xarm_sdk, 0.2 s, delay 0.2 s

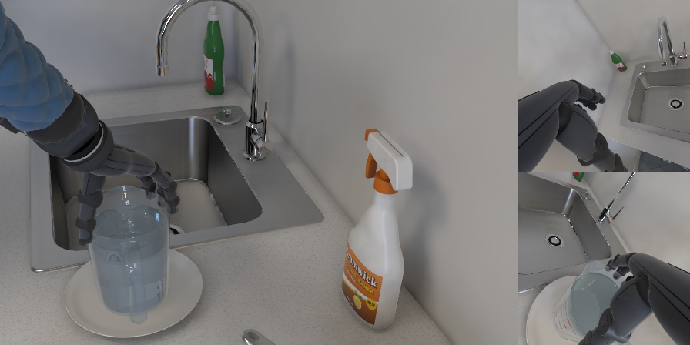R 268 -494 315, -5 1 -100, 98 -17 -5, 96, tips 18 -13 121, 30 115 118, 6 115 121, -18 109 120. L 360 -66 641, 0 0 -100, -100 0 0, 96, tips 17 13 122, 29 -106 123, 6 -107 125, -18 -107 121. Camera -241 -935 772, 78 36 -51, 44 -90 3
right.set_servo_cartesian([268.0, -494.3, 315.0, -177.3, -0.1, 80.0])
right.set_gripper_position(850)
right.move_thumb(17.6, -13.3, 121.1)
right.move_index(30.0, 114.6, 117.6)
right.move_middle(5.6, 114.9, 120.9)
right.move_ring(-18.2, 108.7, 120.1)
left.set_servo_cartesian([359.8, -66.4, 640.7, 179.8, 0.1, -89.9])
left.set_gripper_position(850)
left.move_thumb(16.9, 12.6, 122.0)
left.move_index(29.1, -106.0, 123.5)
left.move_middle(5.6, -106.9, 124.6)
left.move_ring(-18.0, -107.0, 121.0)

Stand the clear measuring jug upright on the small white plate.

right.set_servo_cartesian([266.3, -496.4, 311.8, -177.3, -0.1, 79.9])
right.move_thumb(16.9, -16.8, 119.3)
right.move_index(30.2, 117.6, 115.0)
right.move_middle(5.6, 118.2, 118.8)
right.move_ring(-18.2, 112.5, 117.9)
left.set_servo_cartesian([360.0, -67.1, 640.8, 179.8, 0.1, -89.9])
